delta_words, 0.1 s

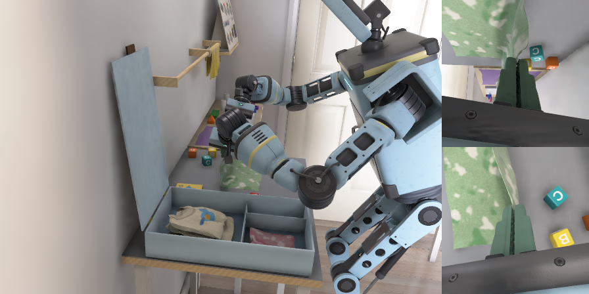R 68 515 1419, -24 76 -60, -97 -19 14, 2. L 33 523 1208, -5 77 64, -97 -18 14, 2. Base. Camera 648, 1 38 92, 100 -4 0

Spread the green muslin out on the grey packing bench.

R right 18 down 9 near 2 tipaway 1 tipright 1 close 2 L right 18 down 8 near 1 tipnear 2 close 2 B500500500
